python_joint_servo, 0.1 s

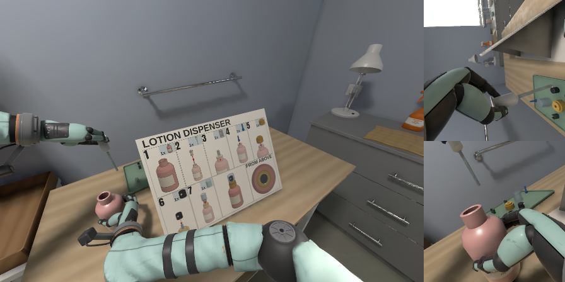R joints 95 -7 -83 75 159 72 -33, 461 347 63, 18 91 -36, 98 -19 1, 60, tips 13 4 104, 18 76 105, 3 76 105. L joints 113 116 -89 111 150 -41 -78, 543 366 248, 72 3 -69, -19 97 -17, 8, tips 13 -25 104, 13 -52 105, 5 -38 53. Torso joints 136. Base. Camera 235 15 463, 83 12 -54, 13 -99 -3
right.servo_j([1.666, -0.121, -1.448, 1.309, 2.774, 1.264, -0.579])
right.gripper.move(0.060)
right.move_thumb(0.013, 0.004, 0.104)
right.move_index(0.018, 0.076, 0.105)
right.move_middle(0.003, 0.076, 0.105)
left.servo_j([1.966, 2.023, -1.553, 1.944, 2.620, -0.719, -1.356])
left.gripper.move(0.008)
left.move_thumb(0.013, -0.025, 0.104)
left.move_index(0.013, -0.052, 0.105)
left.move_middle(0.005, -0.038, 0.053)
torso.move(0.136)
base.move(0.000, 0.000, 0.000)

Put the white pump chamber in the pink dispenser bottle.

right.gripper.move(0.045)
right.move_thumb(0.017, 0.051, 0.091)
right.move_index(0.017, 0.043, 0.099)
right.move_middle(0.004, 0.059, 0.103)
left.servo_j([1.982, 2.051, -1.557, 1.962, 2.682, -0.786, -1.513])
left.gripper.move(0.000)
left.move_thumb(0.014, -0.035, 0.101)
left.move_index(0.015, -0.042, 0.101)
left.move_middle(0.005, -0.037, 0.053)
